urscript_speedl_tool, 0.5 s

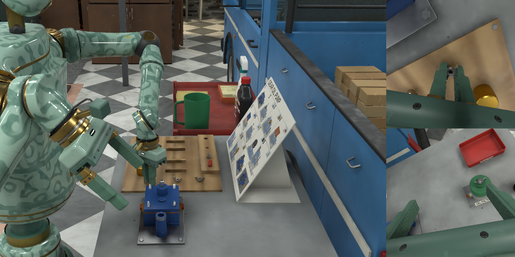R -110 418 719, 68 73 0, -12 12 -99, 110. L -129 749 1287, 2 100 1, -78 1 63, 13. Base. Camera 763, 0 40 92, 100 -1 0

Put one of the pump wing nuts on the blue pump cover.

speedl(in_tool([0.000, 0.000, 0.000, 0.00, 0.00, 0.00]), a=5) # right
rq_move(0) # right
speedl(in_tool([-0.001, -0.001, -0.012, 0.00, 0.00, 0.00]), a=5) # left
rq_move(255) # left
set_base([0.000, 0.000, 0.000])
